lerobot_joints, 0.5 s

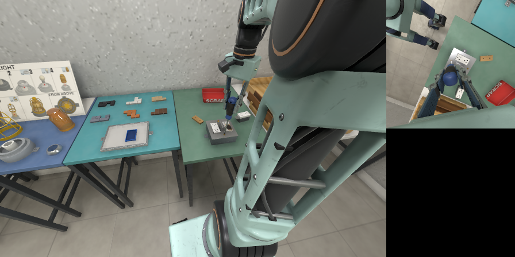R joints 12 2 -11 100 1 80 -149, 389 -146 222, -3 2 -100, 81 59 -1, 31. Torso joints 261. Base. Camera -2 114 549, 68 -18 -71, -26 -97 0
{"j1.pos": 11.6, "j2.pos": 2.4, "j3.pos": -11.3, "j4.pos": 100.2, "j5.pos": 1.0, "j6.pos": 79.6, "j7.pos": -149.2, "grip.pos": 22, "t1.pos": 260.7, "forward.pos": 0.0, "left.pos": 0.0, "turn_left.pos": 0.0}

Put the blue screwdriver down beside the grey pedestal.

{"j1.pos": 8.2, "j2.pos": 5.4, "j3.pos": -9.7, "j4.pos": 91.3, "j5.pos": -0.3, "j6.pos": 89.8, "j7.pos": -121.8, "grip.pos": 16, "t1.pos": 260.7, "forward.pos": 0.0, "left.pos": 0.0, "turn_left.pos": 0.0}
